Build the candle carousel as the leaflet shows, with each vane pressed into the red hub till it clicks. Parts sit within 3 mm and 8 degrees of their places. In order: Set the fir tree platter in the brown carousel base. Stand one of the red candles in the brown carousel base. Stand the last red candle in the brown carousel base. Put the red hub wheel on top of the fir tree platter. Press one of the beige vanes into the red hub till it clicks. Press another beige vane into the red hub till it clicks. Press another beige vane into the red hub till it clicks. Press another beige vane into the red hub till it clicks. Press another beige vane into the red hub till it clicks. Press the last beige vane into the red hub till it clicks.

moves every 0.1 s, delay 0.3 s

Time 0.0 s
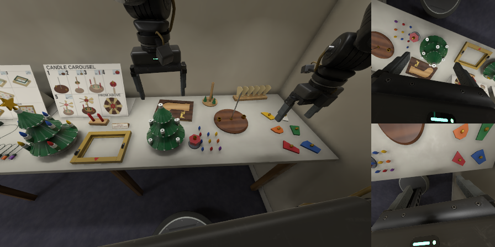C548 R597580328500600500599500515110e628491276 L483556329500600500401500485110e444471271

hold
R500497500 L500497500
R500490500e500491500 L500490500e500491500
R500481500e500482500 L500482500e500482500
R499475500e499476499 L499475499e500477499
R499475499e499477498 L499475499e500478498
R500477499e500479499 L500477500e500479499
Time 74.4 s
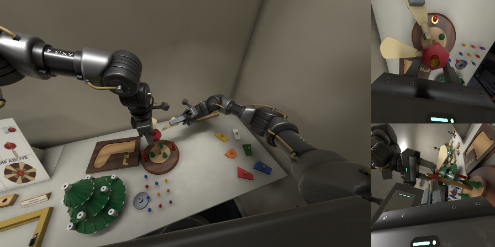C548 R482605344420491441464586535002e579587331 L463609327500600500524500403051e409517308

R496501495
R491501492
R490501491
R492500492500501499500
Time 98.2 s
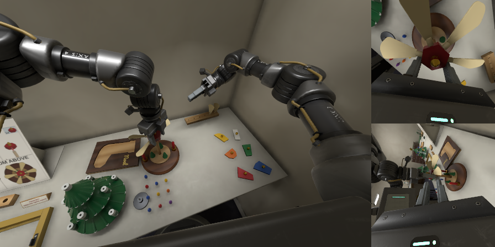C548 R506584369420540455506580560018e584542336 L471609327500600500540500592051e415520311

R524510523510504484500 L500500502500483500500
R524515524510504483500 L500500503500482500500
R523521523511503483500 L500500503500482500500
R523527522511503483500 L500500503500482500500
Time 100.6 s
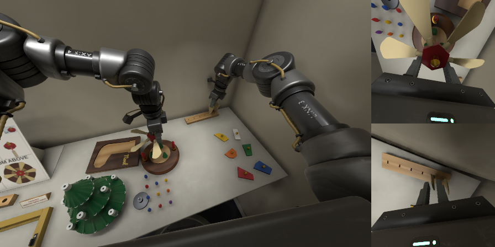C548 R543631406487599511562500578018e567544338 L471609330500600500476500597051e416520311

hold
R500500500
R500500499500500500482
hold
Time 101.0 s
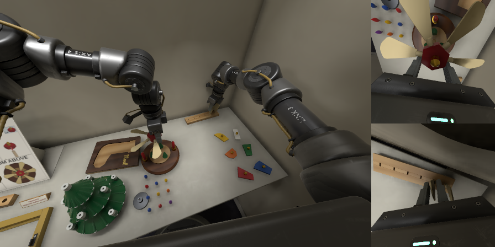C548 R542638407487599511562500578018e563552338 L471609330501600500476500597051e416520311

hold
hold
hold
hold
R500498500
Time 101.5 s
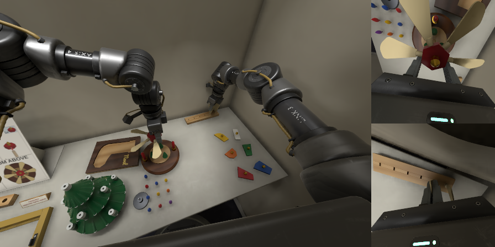C548 R542638407487599511562500578002e563552338 L471609330500600500476500597051e416520311

R500486500
R499473499500500501500
R493464493497499505500
R486463485493497510500
R481464480491496513500
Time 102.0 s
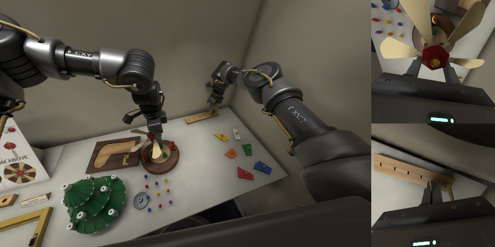C548 R542634407487599511562500578002e565548338 L471609329500600500476500597051e416520311

R478468478490496515500
R477469477489496516500
R478470477489496516500
R477469477490496516500
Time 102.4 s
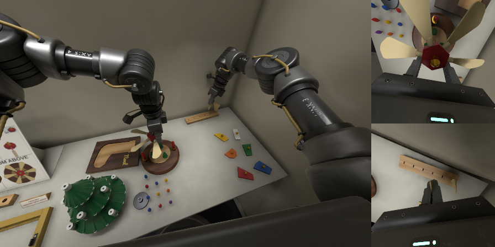C548 R536619401472596501558516580002e569539337 L471609330501600500476500597051e416520311

R478470477490496515500
R478472476489496515500
R477475476489496516500
R477478476489496516500
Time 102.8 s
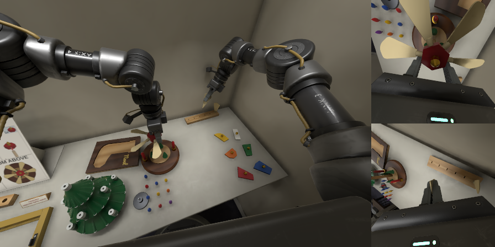C548 R527606392452586486547540579002e573535336 L471609330501600500476500597051e416520311

R478482477490496516500
R478486477490497516500
R478490476490497515500
R478495475489496515500
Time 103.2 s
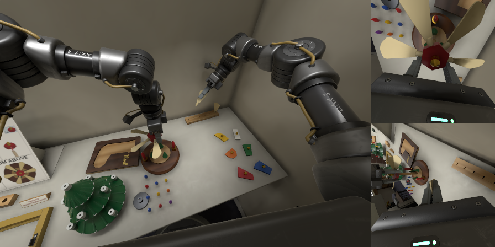C548 R517596382435570470532560573002e576537336 L471609330501600500476500597051e416520311

R477499475489496516500
R477504475490496516500
R478508475490496516500
R478511475490496515500
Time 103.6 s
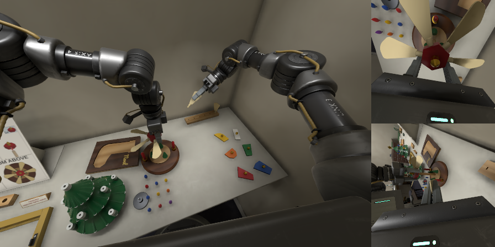C548 R507593371424549457513576564002e581547337 L471609330500600500476500597051e416520311

R478515475490497515500
R478517476490497515500
R478518475489496516500
R476516474490496515500
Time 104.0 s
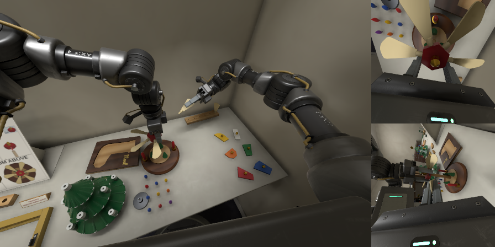C548 R497596361418524447491585552002e581564336 L471609330500600500476500597051e416520311

R476514474492497513500
R478509476495498508500
R483504481
R491501490499500501500
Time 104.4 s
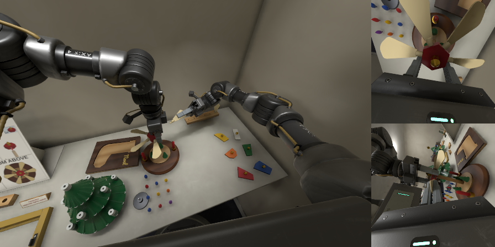C548 R488603350419498441470587539002e576582333 L471609330501600500476500597051e416520311

R497500497
hold
hold
hold
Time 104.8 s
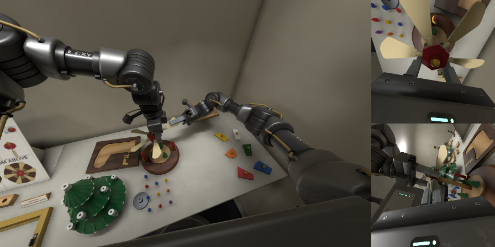C548 R482605344420491441464587535002e575588331 L471609330501600500476500597051e416520311

R496500496
R492500493500501499500
R491499492
R493499493
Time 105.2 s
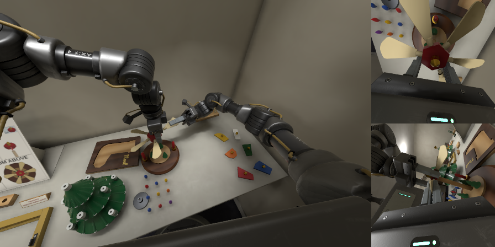C548 R481605343420491441464587535002e575588331 L471609330500600500476500597051e416520311

R493500493 L501499501
R493500493e503505497 L502500502
R494500493e503504497 L503500503
R493500492 L505499504
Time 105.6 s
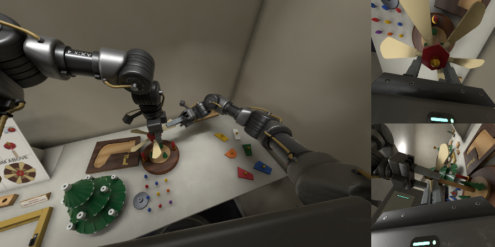C548 R478605340419492441465587535002e575592329 L471609330500600500476500597051e416520311

hold
R493499493 L504499504
R497499497 L502499502
R501499501 L501499500
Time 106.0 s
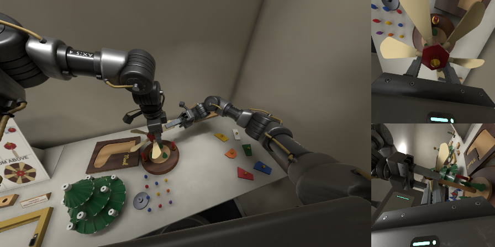C548 R477605340419491442465587535002e576593329 L471609329499600499476501597051e417520311

R502500501 L500500499
hold
hold
R502500502
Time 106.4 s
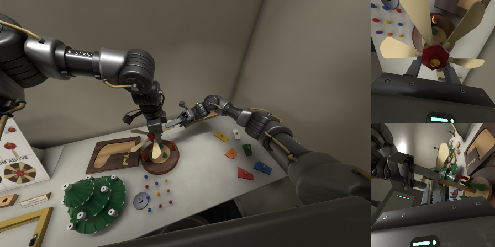C548 R478605340420492441465587535002e576591329 L471609330501600500476500597051e416520311

hold
hold
R502500501500501500516
hold
hold
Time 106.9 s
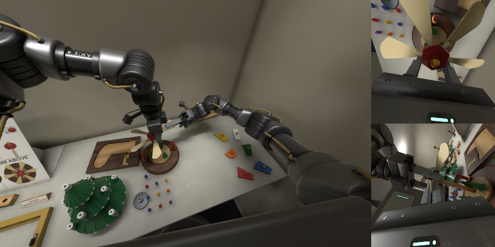C548 R478605340420492441465587535002e576591329 L471609330501600500476500597051e416520311

hold
hold
hold
hold
hold
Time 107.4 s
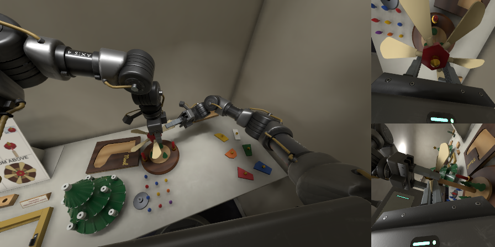C548 R478605340419492442465587535002e576592329 L471609330501600500477500597051e416520311

hold
hold
R505500506
R516500516
R526498526501500498500
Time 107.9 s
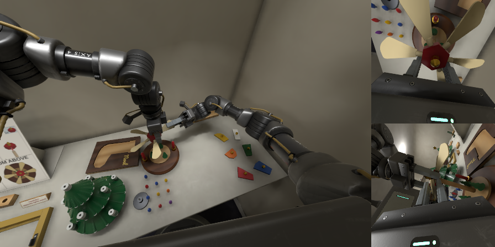C548 R478605340419492442466587535018e576592329 L471609329500600500476500597051e416520311

R533494532504501495500
R533489532507502491500 L500500500500496500500
R530485528509503487500 L499500501500490500500e501498499
R527483525510503484500 L499500502500485500500
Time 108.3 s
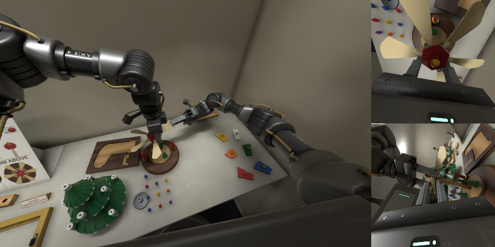C548 R486605348419494442467587536018e577581333 L471609329500600500476500597051e416520311

R527482524510504484500 L499500503500482500500e503493498
R526483525510504484500 L499499503500482500500
R526485525511503484500 L499499502500482500500
R526489525511503484500 L499500502500482500500e499500500
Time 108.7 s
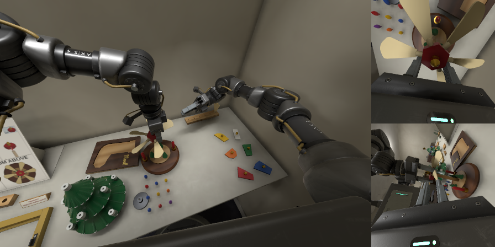C548 R499598360417517446486586549018e583563336 L471609330500600500461500592051e416518311

R526493524511504484500 L498500502500482500500
R527497524511504484500 L498499502500482500500
R527501524510504484500 L498499502500482500500
R526506524510504484500 L498500502500482500500
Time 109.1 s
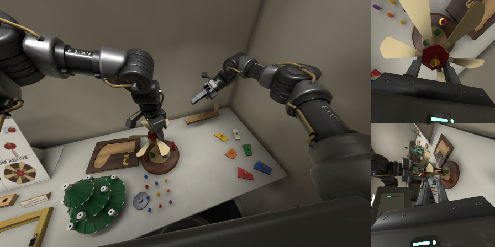C548 R511593371422544456508578562018e583545336 L470609331500600500437500578051e417518310

R527510525511504483500 L498500501500482500500
R527514525511503483500 L498500501500482500500
R527518524510503484500 L497500501500482500500
R527522524510504484500 L497500501500483500500
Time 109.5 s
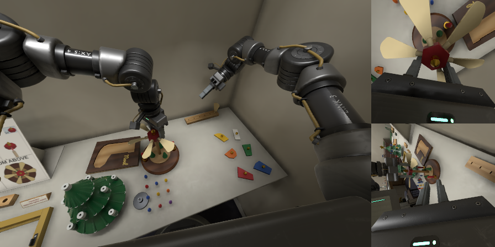C548 R522594382432567469529563572018e579535335 L470609332500600500419500558051e415520311

R527525524511504484500 L498500501500484500500
R527528524511504484500 L499500501500488500500e500498499
R527529524511504483500
R527529524511504483500
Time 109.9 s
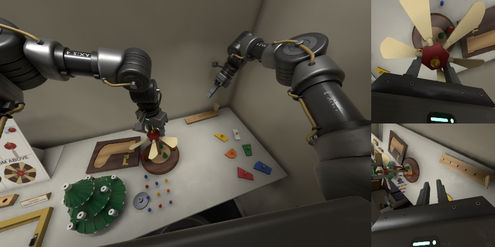C548 R534602392449584483546543578018e575534336 L469609333501600500406501535051e414522311

R527529524511504484500 L500499500500500500500
R525527522510503485500
R522523519509503487500
R515515513506502491500
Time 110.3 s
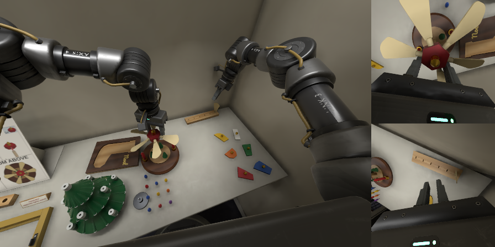C548 R546614402471596500558518580018e572538337 L468609333500600500404500528051e414521311

R506507505
R501501501
R500500500
hold
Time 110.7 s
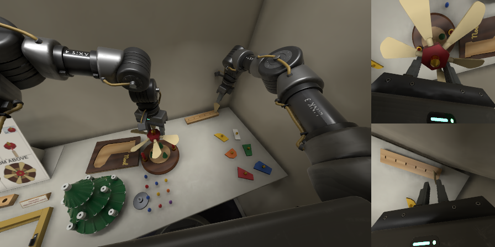C548 R554622409486598511562500579018e569542338 L468609333500600500404500528051e414520311

L500500500
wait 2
R499510501500501500500
R497520502
R496527502
R496527503
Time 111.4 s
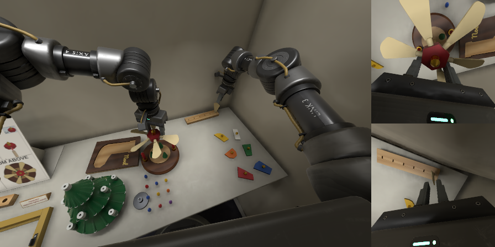C548 R554623409486598511562500578018e569543338 L468609333500600500404500528051e414521311

R497526503
R497521503
R498513501
hold
